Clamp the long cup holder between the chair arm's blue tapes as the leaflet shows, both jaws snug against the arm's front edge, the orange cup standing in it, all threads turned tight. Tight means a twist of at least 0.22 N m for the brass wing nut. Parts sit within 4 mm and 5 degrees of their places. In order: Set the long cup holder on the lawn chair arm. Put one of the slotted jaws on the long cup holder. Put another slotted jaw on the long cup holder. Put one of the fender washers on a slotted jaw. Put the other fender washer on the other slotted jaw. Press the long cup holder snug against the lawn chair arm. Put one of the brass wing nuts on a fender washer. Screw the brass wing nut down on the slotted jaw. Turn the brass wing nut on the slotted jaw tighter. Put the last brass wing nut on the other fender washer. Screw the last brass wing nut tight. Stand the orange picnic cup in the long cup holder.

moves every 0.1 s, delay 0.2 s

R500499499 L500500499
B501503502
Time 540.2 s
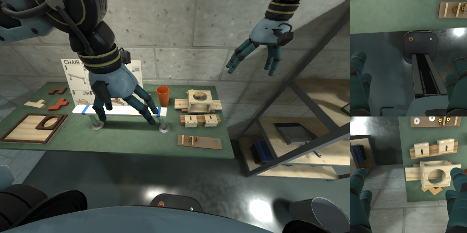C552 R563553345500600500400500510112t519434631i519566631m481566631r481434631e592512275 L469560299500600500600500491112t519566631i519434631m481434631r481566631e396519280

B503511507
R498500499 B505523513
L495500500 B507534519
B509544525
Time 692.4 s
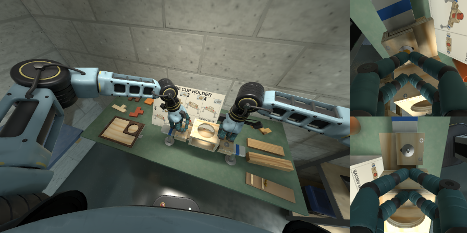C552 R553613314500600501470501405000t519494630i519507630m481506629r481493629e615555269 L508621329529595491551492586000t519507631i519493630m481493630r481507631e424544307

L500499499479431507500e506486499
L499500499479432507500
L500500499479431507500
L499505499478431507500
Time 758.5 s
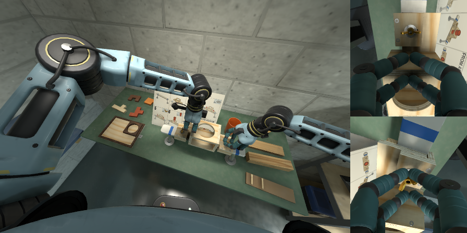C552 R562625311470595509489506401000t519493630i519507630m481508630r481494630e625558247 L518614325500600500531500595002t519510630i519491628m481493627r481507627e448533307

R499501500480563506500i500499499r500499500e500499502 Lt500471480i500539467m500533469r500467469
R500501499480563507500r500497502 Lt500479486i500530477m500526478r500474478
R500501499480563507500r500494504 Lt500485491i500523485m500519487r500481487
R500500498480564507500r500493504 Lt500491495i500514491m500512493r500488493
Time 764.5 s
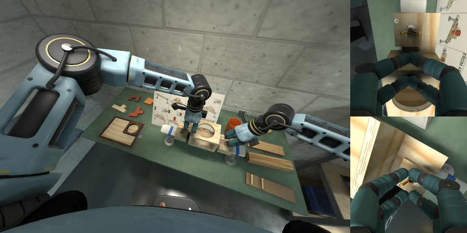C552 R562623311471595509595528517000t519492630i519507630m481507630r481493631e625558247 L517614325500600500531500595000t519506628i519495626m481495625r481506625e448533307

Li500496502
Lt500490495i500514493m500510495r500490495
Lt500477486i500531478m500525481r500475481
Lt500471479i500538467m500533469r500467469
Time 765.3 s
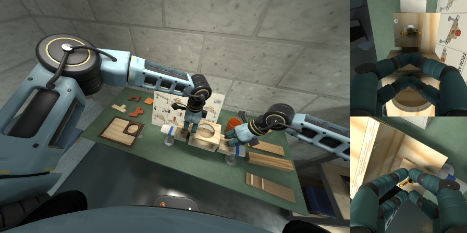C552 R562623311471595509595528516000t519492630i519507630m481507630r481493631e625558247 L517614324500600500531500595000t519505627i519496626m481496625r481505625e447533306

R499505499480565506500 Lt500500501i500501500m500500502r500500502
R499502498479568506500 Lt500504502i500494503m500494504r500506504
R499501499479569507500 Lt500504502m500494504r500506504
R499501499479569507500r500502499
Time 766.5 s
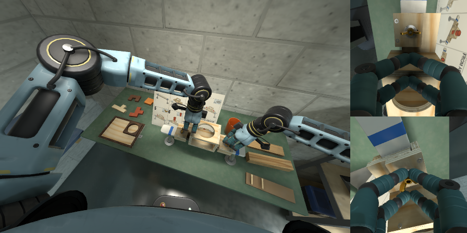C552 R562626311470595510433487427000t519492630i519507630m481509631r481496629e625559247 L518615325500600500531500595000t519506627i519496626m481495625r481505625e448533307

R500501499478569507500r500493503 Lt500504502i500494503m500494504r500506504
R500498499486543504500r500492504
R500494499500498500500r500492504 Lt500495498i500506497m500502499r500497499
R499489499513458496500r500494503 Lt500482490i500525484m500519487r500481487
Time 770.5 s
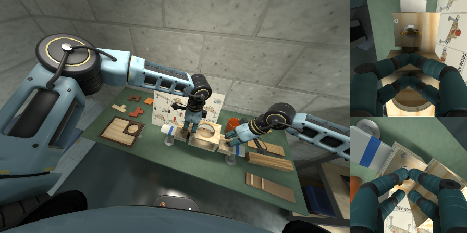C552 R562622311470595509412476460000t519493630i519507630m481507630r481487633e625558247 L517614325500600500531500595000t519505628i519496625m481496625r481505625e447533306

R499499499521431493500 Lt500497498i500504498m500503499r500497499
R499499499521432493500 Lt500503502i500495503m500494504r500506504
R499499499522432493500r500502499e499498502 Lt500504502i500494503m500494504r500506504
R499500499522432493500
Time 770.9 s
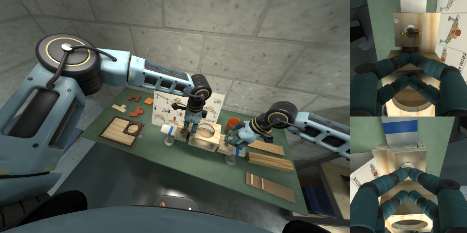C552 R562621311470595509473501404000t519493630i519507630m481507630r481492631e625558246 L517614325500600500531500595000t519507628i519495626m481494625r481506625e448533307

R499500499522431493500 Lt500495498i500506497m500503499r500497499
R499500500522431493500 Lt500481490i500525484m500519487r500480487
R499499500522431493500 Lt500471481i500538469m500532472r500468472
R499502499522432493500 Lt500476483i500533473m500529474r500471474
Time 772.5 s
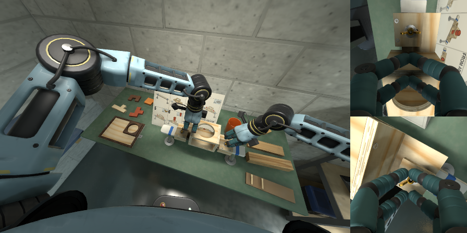C552 R562624311471595509595528516000t519493630i519507630m481507630r481492630e625559247 L517614325500600500531500595000t519505627i519495626m481495625r481505625e448533307

Lt500491495i500514492m500511494r500489494
R498500499500502500500 Lt500497499i500505498m500503500r500497500
R498503499495519502500e500497502 Lt500504502i500495502m500494504r500506504
R499507499487542504500 Lt500504502i500494502m500494504r500506504e502499499
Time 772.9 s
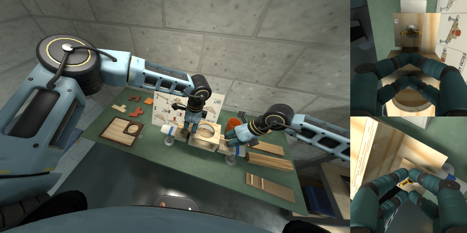C552 R562624311471595509595528516000t519493630i519507630m481507630r481492630e625559247 L517614324500600500531500595000t519506628i519495626m481495625r481505625e448533307

R499507499482560506500 Li500495502
R499504499479567507500 Lt500492496i500511494m500508496r500492496
R499503499479568507500 Lt500478487i500529480m500523483r500477483
R499501499478569507500 Lt500471480i500538468m500533470r500467470
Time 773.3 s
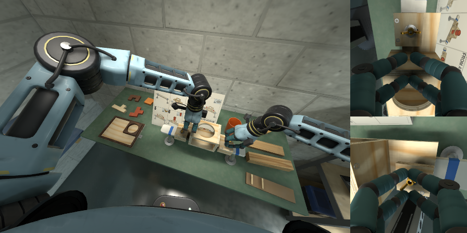C552 R562625311471595510588531463000t519492630i519506630m481507630r481493630e625558247 L518614325500600500531500595003t519509630i519490628m481493627r481507627e448532306

R499500499479569507500 Lt500478485i500531476m500527477r500473477
R499500499479569507500r500502500 Lt500484490i500523484m500520486r500480486
R499500500479569507500r500503500 Lt500490494i500515491m500512493r500488493
R499500500478569507500 Lt500496498i500506497m500505499r500495499
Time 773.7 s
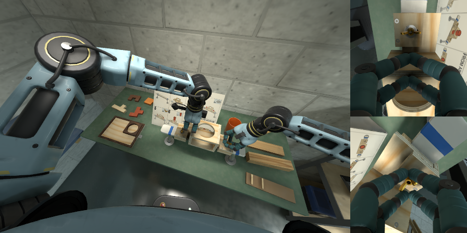C552 R562626311470595510525518405000t519492630i519507630m481507630r481493630e625559247 L517614324500600500531500595000t519505628i519496625m481496625r481505624e448532306

R499500500478568507500e499498504 L499500500t500502502i500497502m500496504r500504504
R499500499478568507500i500498499 Lt500504502i500494503m500494504r500506504
R500501499478569507500r500500499
R500501499478569507500r500498499 Lt500499500i500500499m500499501r500501501
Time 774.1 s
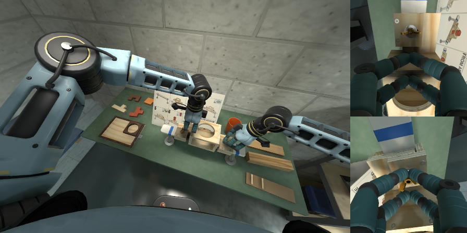C552 R562626311470595510444491418000t519492630i519507630m481509630r481495630e625559247 L518614325500600500531500595000t519508629i519494627m481494626r481507626e448532307

R500501499478569507500i500499500r500495500 Lt500485492i500520488m500516490r500484490
R500501499479566507500r500493501 Lt500474482i500535472m500529475r500471475
R499498499490531503500r500491503 Lt500475482i500534471m500531472r500469472
R499493498504485498500r500491504 Lt500482487i500526480m500523481r500477481
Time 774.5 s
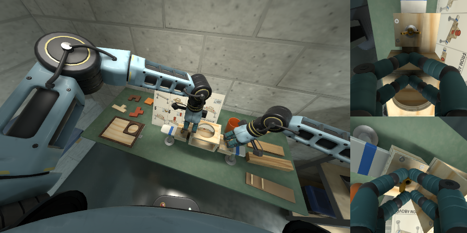C552 R562626311471595510405471492000t519492630i519507630m481509631r481495628e625559247 L518614325500600500531500595000t519506628i519495626m481495626r481506626e448532306

R499488498516449495500i500499500r500495504 Lt500488492i500518488m500516489r500484489
R499485499520435494500r500500503e501493500 Lt500494497i500510495m500509496r500491496
R499488499521431493500r500505499 Lt500500501i500501500m500500501r500499501
R498493499521431493500r500506498 Lt500504503i500493504m500493505r500506505
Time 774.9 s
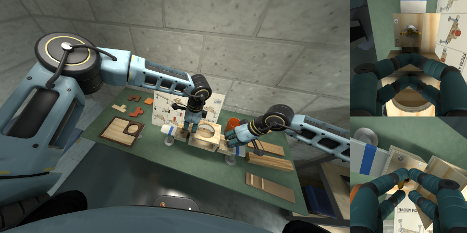C552 R562624311471595509407474475000t519492630i519507631m481507630r481487632e625559246 L517614324500600500531500595000t519506627i519496625m481495624r481505624e448532306

R498498499522431493500 Lm500494504r500506504
R498499500522431493500r500503498
R499500500522431493500 Lt500491496i500512494m500508496r500492496
R499500500521431493500 Lt500478486i500530479m500524482r500476482
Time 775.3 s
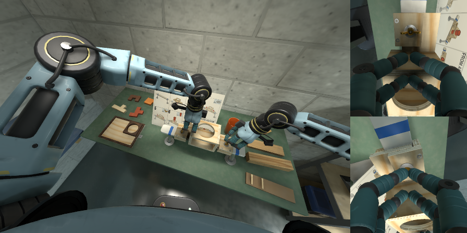C552 R562621311470595509459496409000t519492630i519507631m481507630r481492631e625558247 L518614325500600500531500595002t519509630i519491628m481493627r481507627e448532306

R499500499521432493500 Lt500471479i500539466m500533469r500467469
R499499499522432493500 Lt500478485i500531475m500527477r500473477
R499499499522432493500 Lt500484490i500523484m500520486r500480486
R499499499522431493500e501497500 Lt500490495i500515491m500513493r500488493
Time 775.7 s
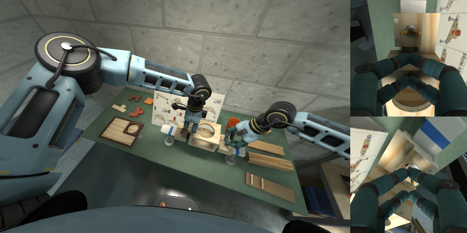C552 R562621311470595509542521412000t519492630i519507631m481507630r481493630e625558247 L517614325500600500531500595000t519505628i519496626m481495625r481505625e448532306

R499504499522431493500 Lt500496498i500507496m500505498r500495498
R499509499521434493500 Lt500502501i500497501m500496503r500504503
R499512499510470497500 Lt500504502i500494503m500494504r500506504
R499512499495515501500 Lt500504502
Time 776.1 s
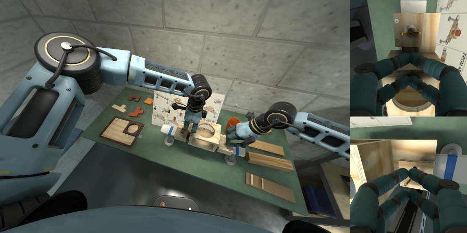C552 R562622311470595509593531481000t519492630i519507631m481507630r481493630e625558247 L517614325500600500531500595000t519506628i519495626m481495625r481506625e448532306

R499509499484551505500 Lt500499500i500501500m500499501r500501501
R499505499480565506500 Lt500485492i500521488m500516490r500484490
R499502499479569507500i500501499 Lt500474482i500536472m500530475r500470475
R499500499479569507500e500498501 Lt500475481i500534470m500531472r500469472
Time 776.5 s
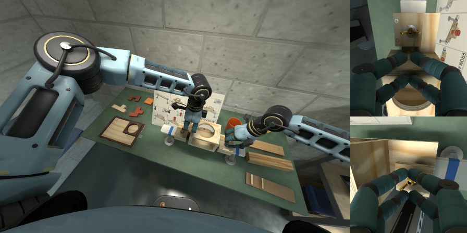C552 R562626311471595509588531463000t519492630i519506630m481507630r481493630e625559247 L518614325500600500531500595000t519508630i519492628m481493627r481507627e448532306

R499500499479569507500r500502500 Lt500482488i500526480m500523482r500477482
R499499499478569507500 Lt500488492i500518487m500516489r500484489
R499500499478569507500i500499500r500503499 Lt500494497i500510494m500509496r500491496
R499500500478569507500 Lt500499500i500501499m500500501r500499501
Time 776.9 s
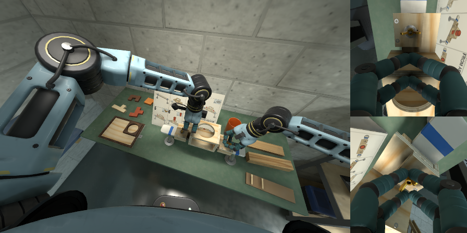C552 R562626311471595510525518405000t519493630i519507630m481507630r481494630e625559247 L517614325500600500531500595000t519505627i519496626m481495625r481505625e448532306

R499500500479569507500i500497501 Lt500504502i500493503m500493504r500506504
R499500499479569507500i500496500r500501499 Lt500504502i500494503m500494504r500506504
R499500499478569507500i500495500r500499500
R500501499478569507500i500498499r500497501e499499503 Lt500491496i500512494m500508496r500492496
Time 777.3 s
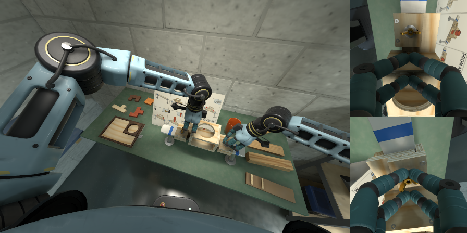C552 R562626311470595510444491418000t519493630i519507631m481509630r481495629e625560247 L518614325500600500531500595000t519508629i519493627m481493626r481507626e448532306

R500501499478568507500i500500499r500495502 Lt500478487i500530479m500524482r500476482
R500501499479565507500r500493504 Lt500471480i500539467m500533469r500467469
R500498499490531503500r500491504 Lt500478485i500531476m500527477r500473477
R499493498504485499500r500491504 Lt500484490i500523484m500520486r500480486
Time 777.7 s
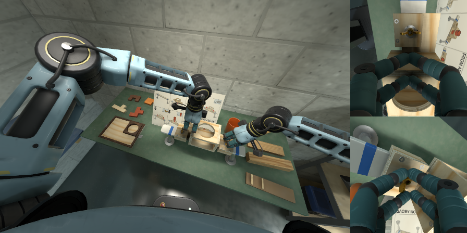C552 R562626311471595510405471492000t519492631i519506631m481509631r481495629e625559247 L518614325500600500531500595000t519505628i519495626m481495625r481505625e448532306

R499488498516449495500 Lt500490495i500515491m500513493r500488493
R498485499521435493500r500499501 Lt500496499i500506497m500505499r500495499
R498488499522432493500r500505498 Lt500502502i500497502m500496503r500504503
R498493499521431493500r500507497 Lt500504502i500494503m500494504r500506504
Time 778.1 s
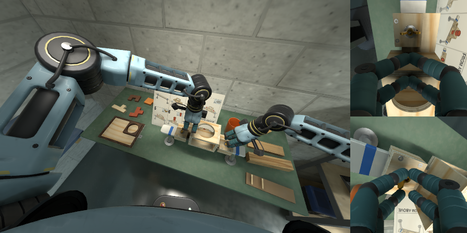C552 R562624311470595509407474474000t519492630i519507630m481507630r481487633e625559246 L517614325500600500531500595000t519506628i519496626m481495625r481505625e448532306

R499498500521431493500e500497502
R499500500521431493500 Lt500500499i500500499m500499501r500501501
R499500500522431493500 Lt500485492i500521487m500516490r500484490
R499499499522432493500 Lt500474482i500536471m500530474r500470474
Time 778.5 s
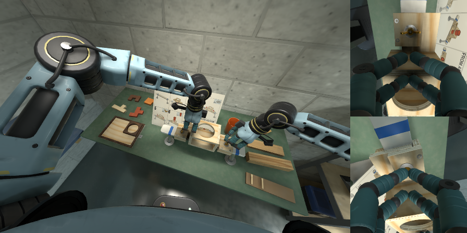C552 R562622311470595509459496409000t519492630i519507630m481507630r481492631e625559247 L518614325500600500531500595002t519509630i519491628m481493627r481507627e448532306

R499499499522432493500 Lt500475482i500534471m500531472r500469472
R499499499522432493500 Lt500481488i500526481m500523482r500477482
R499499499522431492500 Lt500488493i500518488m500516489r500484489
R499500499522431493500 Lt500494497i500510495m500509496r500491496
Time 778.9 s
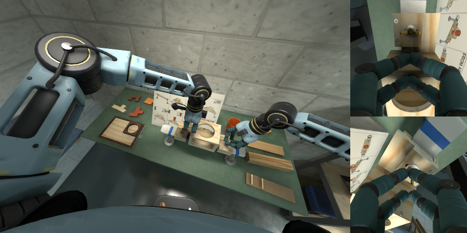C552 R562622311470595509541522412000t519492630i519507630m481507630r481492631e625558246 L517614325500600500531500595000t519505627i519496625m481496625r481505625e448532306

R498504499521431493500e500500502 Lt499500500i500501500m500500501r500499501
R499509499521433493500e499500503 Lt500504502i500493503m500493504r500506504
R499508499516451495500 Lt500504502m500494504r500506504
R499505499509474497500 Li500495502
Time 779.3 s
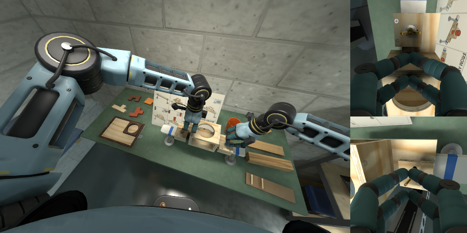C552 R562622311470595509593531481000t519492630i519507630m481507630r481492631e625559247 L517614325500600500531500595000t519507628i519495626m481494626r481506626e448532306

R499501499503491499500 Lt500491496i500512494m500508496r500492496
Lt500478487i500530480m500524482r500476482
Lt500471479i500539467m500533469r500467469
Lt500478485i500531476m500527477r500473477
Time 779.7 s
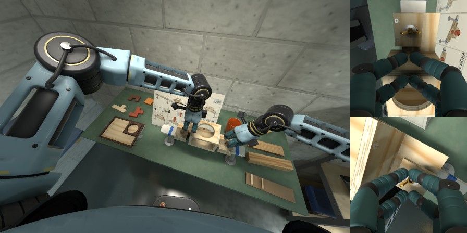C552 R562624311471595510595528516000t519492630i519507630m481507630r481492631e625559247 L517614325500600500531500595000t519506628i519494626m481494626r481506626e448532306

Lt500484491i500523484m500520486r500480486
Lt500490495i500515491m500513493r500488493
Lt500496499i500506497m500505499r500495499
Lt500502501i500497501m500496503r500504503
Lt500504502i500494503m500494504r500506504
hold
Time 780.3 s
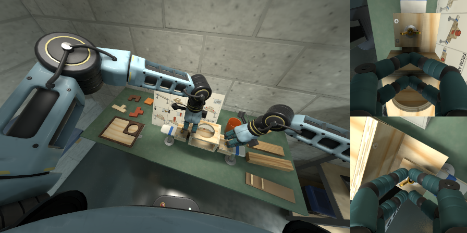C552 R562624311470595510595528516000t519492630i519507630m481507630r481492631e625559247 L517614325500600500531500595000t519506628i519495626m481495625r481506625e448532306

R499500500500501500500 Lt500501501i500498501m500497502r500503502
R499503500495517502500 Lt500486493i500519489m500515491r500485491
R499506500487540504500 Lt500474483i500535473m500528476r500471476
R499507499481558506500 Lt499474480i500536468m500532470r500468470
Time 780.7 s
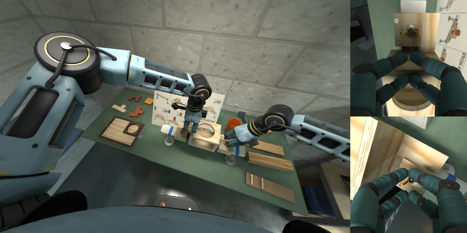C552 R562624311470595510595528516000t519492630i519507630m481507630r481492631e625559247 L518614325500600500531500595003t519509630i519491628m481493627r481508627e448532306

R499504499479566506500 Lt499481487i500527479m500524481r500476481
R499502498479568506500r500502499 Lt500487492i500519487m500517489r500483489
R499500499479569506500r500503499 Lt500493496i500511493m500509495r500490495
R499500499479569507500r500504498e500498501 Lt500499500i500502499m500501501r500498501
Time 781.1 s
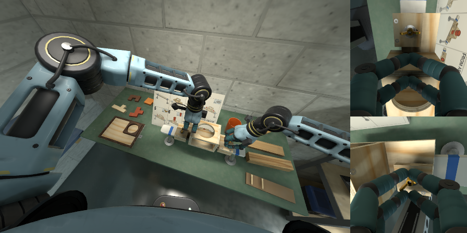C552 R562626311470595509584531455000t519492630i519506630m481507630r481493631e625560247 L517614325500600500531500595000t518505627i519496625m481496625r481505625e448532306

R499500500479569507500r500504498 Lt500505502i500493503m500493504r500506504
R499500500479569507500r500504498 Lt500504502i500494503m500494504r500506504
R499500500478569507500
R499500499478569507500r500502499 Lt500492497i500510496m500507497r500494497
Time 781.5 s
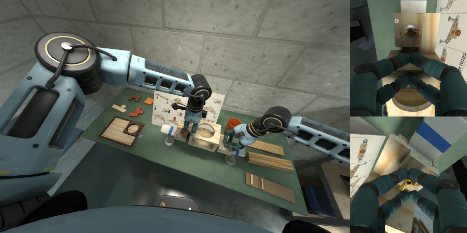C552 R562627311470595510517515403000t519492630i519507630m481508630r481494630e625560247 L518614325500600500531500595000t519507629i519494626m481494626r481506626e448532306

R499500499478569507500i500498499r500500501 Lt500479488i500528481m500523484r500478484
R499500499478569507500i500497499r500498502 Lt500470479i500539466m500533469r500467469
R500501499479568507500i500498499r500496503 Lt500477484i500532474m500528476r500472476
R500501499479568507500i500499500r500493504e500499501 Lt500483490i500524483m500521485r500479485
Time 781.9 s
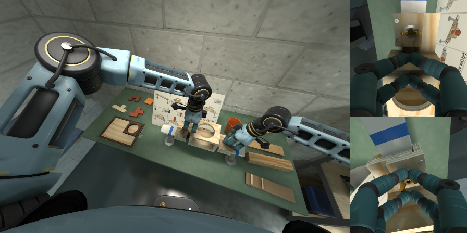C552 R562626311470595510437488423000t519492630i519507630m481509631r481496629e625560247 L518614325500600500531500595000t519506628i519495627m481495626r481506626e448532307

R500501499479567507500r500490504 Lt500489494i500516490m500513492r500487492
R499497499489535504500r500489503 Lt500495498i500507496m500506498r500495498
R499493498503489499500i500499500 Lt500502501i500498501m500497503r500503503
R499488498515452495500r500496500 Lt500505502i500494503m500494504r500506504
